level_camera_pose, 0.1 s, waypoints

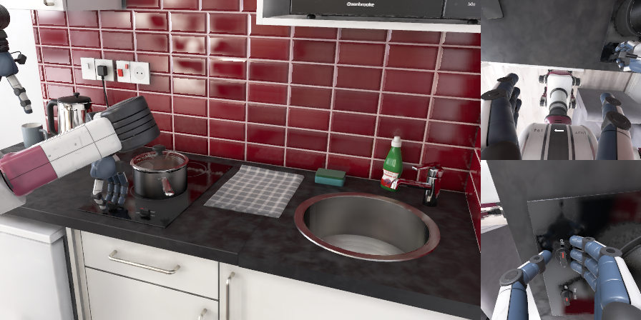R -370 562 1158, 0 100 -1, 36 1 93, 29, tips 0 -24 145, 23 23 147, 0 23 146, -23 23 146. L -643 292 1200, 0 100 0, 94 0 -35, 126, tips 0 76 145, 23 -74 147, 0 -74 147, -23 -74 147. Camera 587, 1 35 94, 100 -2 0
R407641540500600499536501593029t500500500i500500500m500500500r500500500 L339573550500600500594500465126t500500500i500500500m500500500r500500500

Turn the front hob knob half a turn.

R407640540500600500536500593026t500503500i500495499m500497500r500497500
